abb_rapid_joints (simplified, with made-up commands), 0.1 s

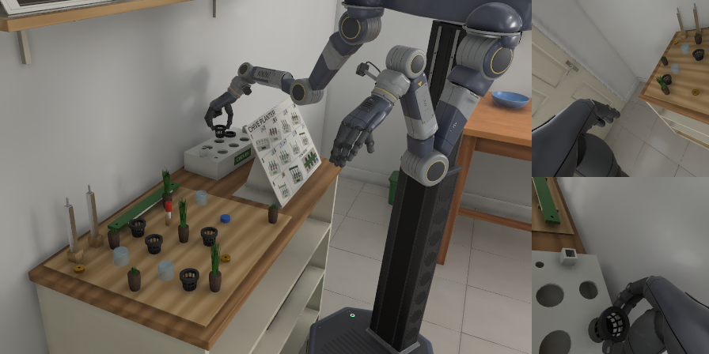R joints 77 39 7 47 30 -69 -69, 275 -706 139, 0 0 -100, 93 -36 0, 43, tips 16 16 124, 24 75 125, 6 74 125, -10 43 56, -22 42 51. L joints -13 26 1 126 -8 -115 5, 429 145 384, 0 0 -100, -100 0 0, 96, tips 15 12 123, 21 -106 124, 4 -106 125, -13 -107 122, -28 -104 102. Torso joints 835. Base. Camera 1225 860 835, -54 -71 -45, -81 58 5
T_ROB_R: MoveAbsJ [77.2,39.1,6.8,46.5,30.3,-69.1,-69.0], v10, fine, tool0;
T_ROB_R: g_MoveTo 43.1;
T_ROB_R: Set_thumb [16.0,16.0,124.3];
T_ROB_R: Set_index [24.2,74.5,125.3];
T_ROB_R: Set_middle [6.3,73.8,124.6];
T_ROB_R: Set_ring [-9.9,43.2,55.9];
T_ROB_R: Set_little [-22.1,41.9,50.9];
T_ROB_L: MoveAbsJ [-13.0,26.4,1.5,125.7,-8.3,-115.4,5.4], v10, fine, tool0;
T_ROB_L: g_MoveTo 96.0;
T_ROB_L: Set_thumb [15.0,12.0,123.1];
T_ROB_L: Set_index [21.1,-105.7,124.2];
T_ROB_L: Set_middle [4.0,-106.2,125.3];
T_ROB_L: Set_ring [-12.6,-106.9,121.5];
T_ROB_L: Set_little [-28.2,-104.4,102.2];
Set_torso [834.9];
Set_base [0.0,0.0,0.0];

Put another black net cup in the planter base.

T_ROB_R: MoveAbsJ [77.1,39.5,6.9,44.5,30.5,-67.5,-69.9], v80, fine, tool0;
T_ROB_R: g_MoveTo 28.6;
T_ROB_R: Set_thumb [16.9,25.1,123.2];
T_ROB_R: Set_index [23.6,69.1,124.4];
T_ROB_R: Set_middle [6.2,70.7,123.8];
T_ROB_R: Set_ring [-10.2,42.6,55.8];
T_ROB_R: Set_little [-21.8,42.0,50.9];
T_ROB_L: MoveAbsJ [-13.0,26.4,1.4,125.7,-8.3,-115.4,5.4], v10, fine, tool0;
Set_base [-0.2,-0.1,0.0];
